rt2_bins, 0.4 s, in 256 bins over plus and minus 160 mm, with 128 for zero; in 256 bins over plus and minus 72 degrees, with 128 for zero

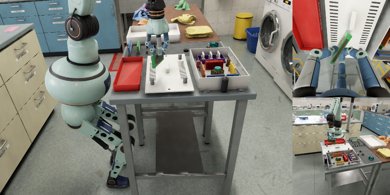R 311 -186 132, 0 0 -100, 88 -47 0, 5, tips 0 -17 146, 7 5 144, -4 5 146. Base. Camera 276 -1119 513, -3 84 -54, 100 -1 -7

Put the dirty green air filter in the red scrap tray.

0 62 141 119 128 128 165 241 128 128 128 128 128 128 128 128 128 128 128 128
